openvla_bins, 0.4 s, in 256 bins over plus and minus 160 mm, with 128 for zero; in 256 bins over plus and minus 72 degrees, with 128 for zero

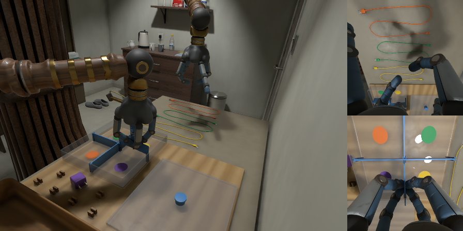R -137 97 709, -14 87 48, 94 -4 34, 4, tips 0 -13 172, 11 0 172, 1 10 172, -11 -2 172. L 91 -149 960, -7 89 45, 94 -9 32, 32, tips 0 26 163, 146 0 157, 0 -26 162, -146 0 157. Base. Camera 483, 7 -89 -45

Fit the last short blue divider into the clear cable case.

127 130 130 126 131 124 0 128 127 129 128 128 128 128 127 128 128 129 128 128 128 128 128 128 128 42 128 128 128 128 128 128 128 128 128 128 128 128 128 128 128
